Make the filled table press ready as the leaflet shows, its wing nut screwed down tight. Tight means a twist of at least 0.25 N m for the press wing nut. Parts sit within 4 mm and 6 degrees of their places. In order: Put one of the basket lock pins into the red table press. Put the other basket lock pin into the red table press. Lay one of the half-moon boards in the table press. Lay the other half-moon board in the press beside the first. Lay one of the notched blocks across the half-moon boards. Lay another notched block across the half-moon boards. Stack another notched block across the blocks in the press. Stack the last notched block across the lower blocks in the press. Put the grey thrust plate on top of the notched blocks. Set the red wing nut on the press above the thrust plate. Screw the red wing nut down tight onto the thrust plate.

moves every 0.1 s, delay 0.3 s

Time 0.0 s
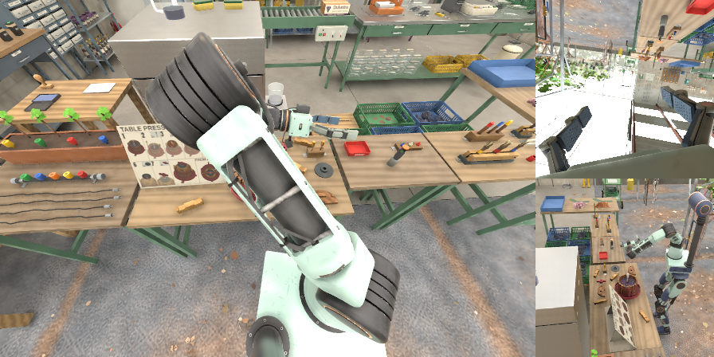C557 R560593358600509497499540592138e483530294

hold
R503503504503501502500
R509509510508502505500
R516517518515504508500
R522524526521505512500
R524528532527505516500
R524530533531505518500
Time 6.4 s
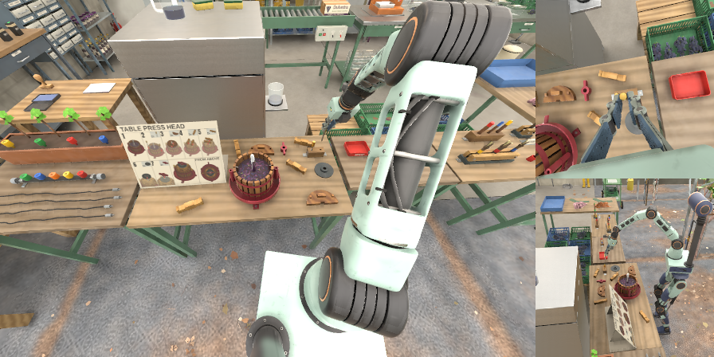C557 R563634412489592538596500527015e555524312

R461488470499469501500
R461489470499470501500
R460491470499469500500
R460493470499469500500
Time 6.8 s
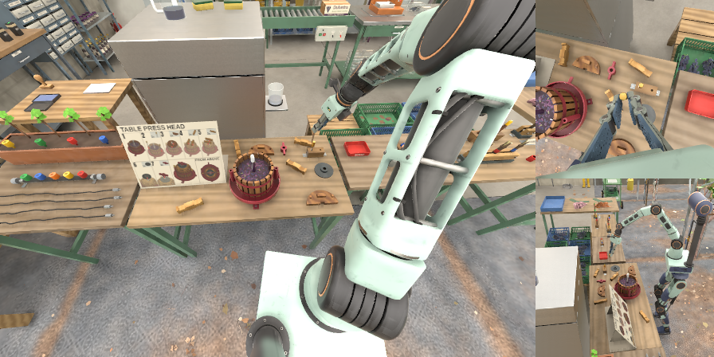C557 R548627399474592529575501566015e558518304

R461495469499470501500
R462496470499471501500
R461498470500470500500
R462501470500472500500
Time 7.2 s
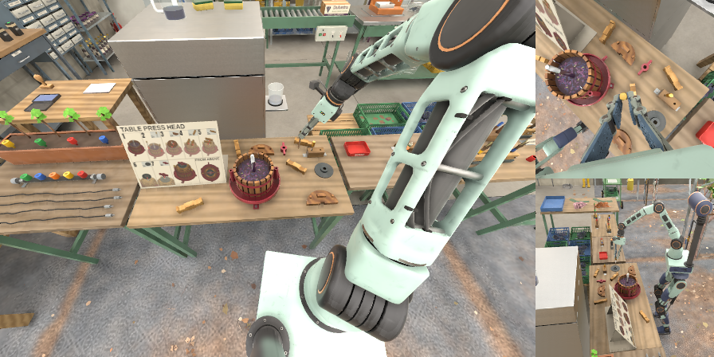C557 R531624385464592514539501592015e558515300

R465504473499478501500
R471506477499485501500
R481508485500492500500
R490507492500497500500
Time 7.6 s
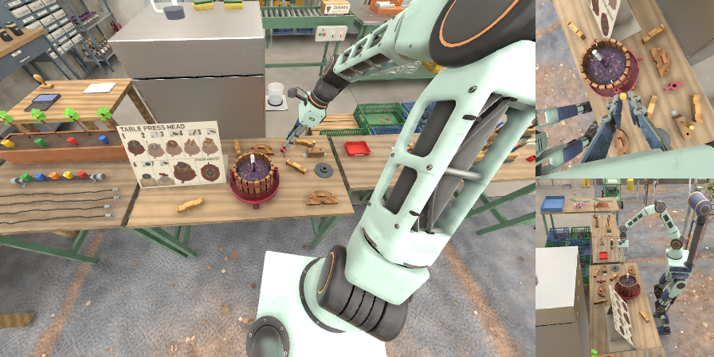C557 R515624372461592498499501600015e555514300

R497505497
R500505500
hold
R500501500
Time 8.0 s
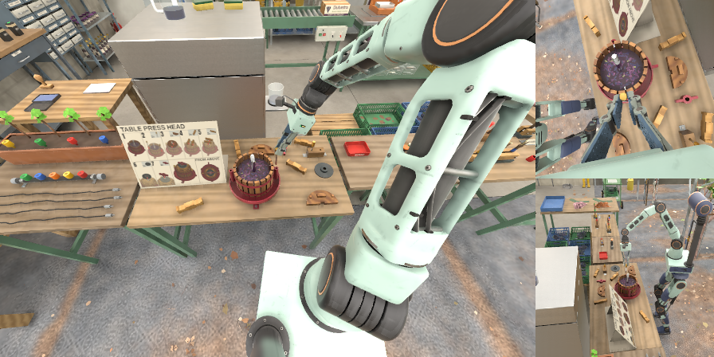C557 R510627368461592495492502600015e554514300

hold
hold
hold
R501501500
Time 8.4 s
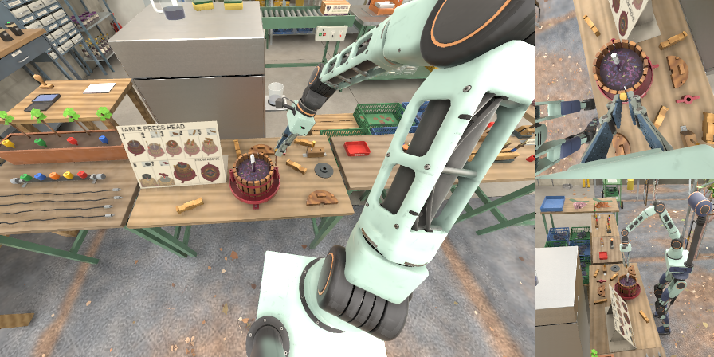C557 R510628368461592495492502600015e554514300

R502503500
R502505500
R502506499
R502505499
R501505500
R500505501
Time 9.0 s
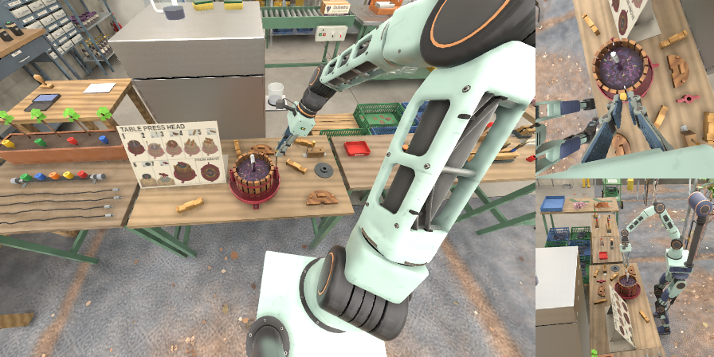C557 R510629368461592495492502600015e555515301

R500506500
R500506500
R500505500
R500503500
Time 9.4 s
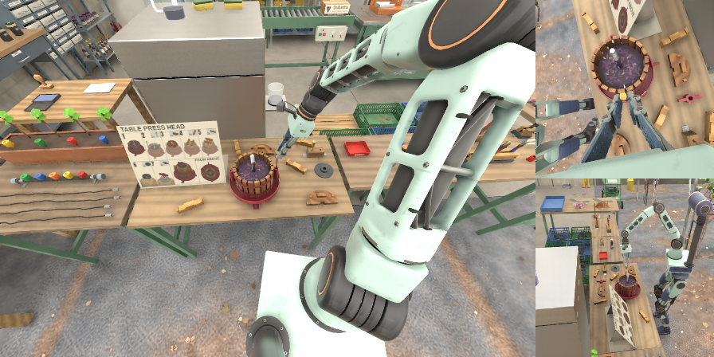C557 R511632368461592495492502600015e555516302

hold
hold
hold
R500502500
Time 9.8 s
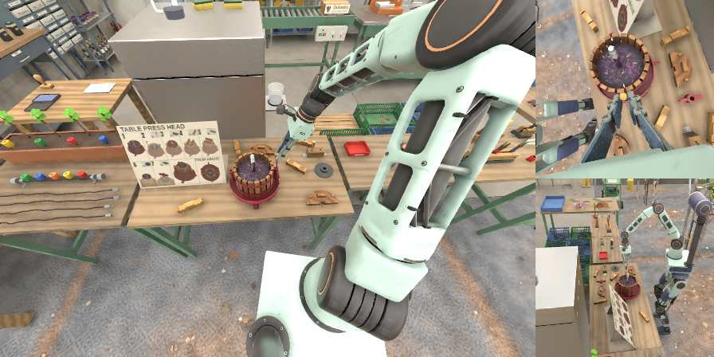C557 R511634368461592495492502600015e556517303

R500506500
R500514500
R500520500
R500523500
R500523500
